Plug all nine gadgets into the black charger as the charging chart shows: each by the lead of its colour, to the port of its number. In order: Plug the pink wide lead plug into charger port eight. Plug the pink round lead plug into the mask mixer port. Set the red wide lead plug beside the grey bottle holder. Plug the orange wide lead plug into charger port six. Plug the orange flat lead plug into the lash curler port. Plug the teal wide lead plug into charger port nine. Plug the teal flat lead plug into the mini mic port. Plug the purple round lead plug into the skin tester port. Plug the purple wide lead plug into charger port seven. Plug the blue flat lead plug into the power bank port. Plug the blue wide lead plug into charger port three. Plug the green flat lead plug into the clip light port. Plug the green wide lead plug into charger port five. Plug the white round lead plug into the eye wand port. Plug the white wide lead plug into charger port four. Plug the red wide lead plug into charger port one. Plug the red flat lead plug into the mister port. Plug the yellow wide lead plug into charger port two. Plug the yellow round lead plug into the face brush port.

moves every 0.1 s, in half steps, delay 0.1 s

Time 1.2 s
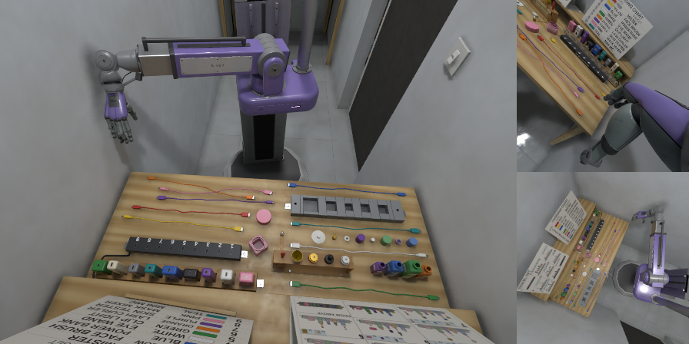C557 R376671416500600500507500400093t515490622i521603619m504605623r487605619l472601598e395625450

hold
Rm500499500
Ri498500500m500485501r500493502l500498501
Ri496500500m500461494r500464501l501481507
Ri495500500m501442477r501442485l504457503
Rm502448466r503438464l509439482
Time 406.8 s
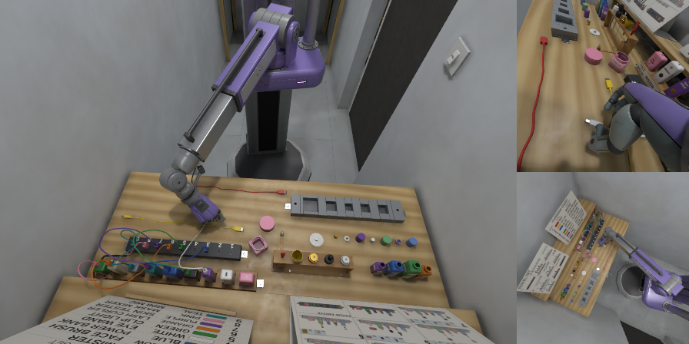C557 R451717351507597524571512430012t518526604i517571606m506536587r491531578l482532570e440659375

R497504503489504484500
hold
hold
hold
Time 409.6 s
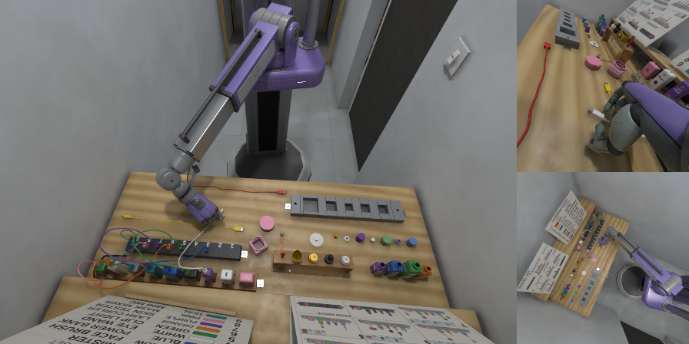C557 R451718350514598516575500434011t518526604i517570606m506536587r491531578l482532570e435663378

hold
R502498501
R504498499 B499499500
R506498500 B499497500
R506498500 B499496500
R509500497 B498496500
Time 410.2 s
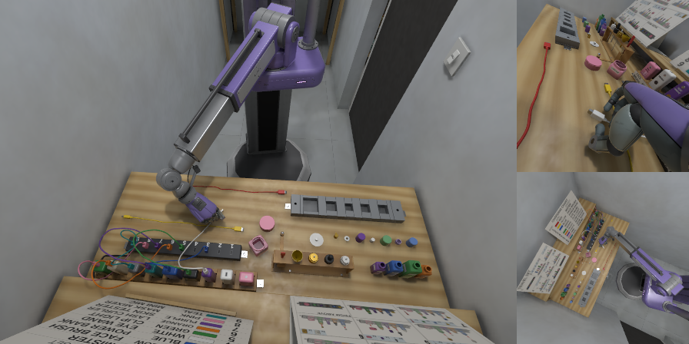C557 R452718350514598516575500434011t518526604i517570606m506536587r491531578l482532570e435663378

R514498496 B498495500
R515498499 B497493500
R514498496 B497492500
R516498495 B497492500
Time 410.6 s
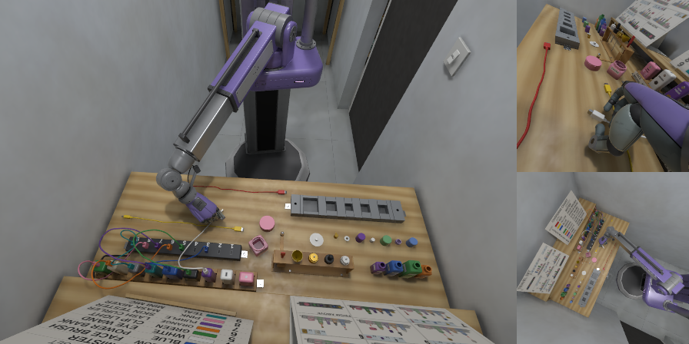C557 R452718350514598516575501434011t518526604i517570606m506536587r491531578l482532570e434663378

R519498494 B496491500
R523500495 B496490500
R521498494 B496489500
R524498491 B495488500
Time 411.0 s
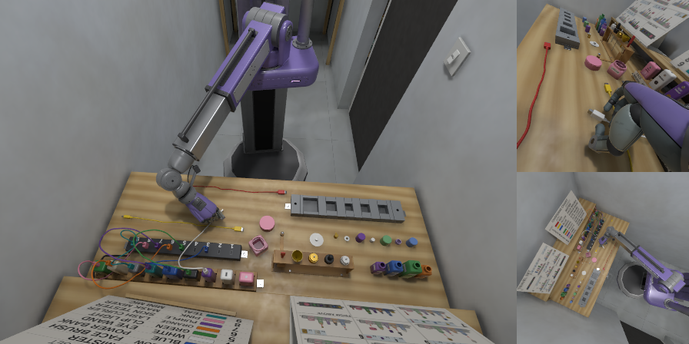C557 R452718350513598516575501434011t518526604i517570606m506536587r491531578l482532570e434663379

R526498492 B495488500
R527498494 B495487500
R528498492 B494486500
R528498490 B494486500
